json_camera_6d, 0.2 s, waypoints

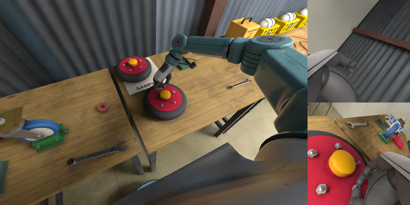R 38 -69 645, 0 59 81, -84 44 -32, 2, tips 18 34 106, 19 58 108, 6 45 63. L -552 -115 -35, -34 -77 53, 90 -12 41, 96, tips 15 12 123, 21 -106 124, 4 -106 125. Base. Head -25 54. Camera 535, 0 -59 -81
{"right": {"position": [0.038, -0.069, 0.645], "rotation": [0.542, 0.678, -0.496, -0.840, 0.437, -0.321], "gripper": 0.002, "thumb": [0.018, 0.034, 0.106], "index": [0.019, 0.058, 0.108], "middle": [0.006, 0.045, 0.063]}, "left": {"position": [-0.552, -0.115, -0.035], "rotation": [0.249, -0.624, -0.741, 0.905, -0.122, 0.408], "gripper": 0.096, "thumb": [0.015, 0.012, 0.123], "index": [0.021, -0.106, 0.124], "middle": [0.004, -0.106, 0.125]}, "base": [0.000, 0.000, 0.000], "head": [-0.438, 0.941]}

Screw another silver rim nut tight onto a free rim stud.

{"right": {"position": [0.039, -0.070, 0.646], "rotation": [0.380, 0.747, -0.546, -0.925, 0.306, -0.225], "gripper": 0.000, "thumb": [0.019, 0.042, 0.103], "index": [0.020, 0.049, 0.103], "middle": [0.006, 0.044, 0.064]}, "left": {"position": [-0.552, -0.115, -0.034], "rotation": [0.250, -0.624, -0.740, 0.905, -0.122, 0.408], "gripper": 0.096, "thumb": [0.015, 0.012, 0.123], "index": [0.021, -0.106, 0.124], "middle": [0.004, -0.106, 0.125]}, "base": [0.000, 0.000, 0.000], "head": [-0.438, 0.941]}
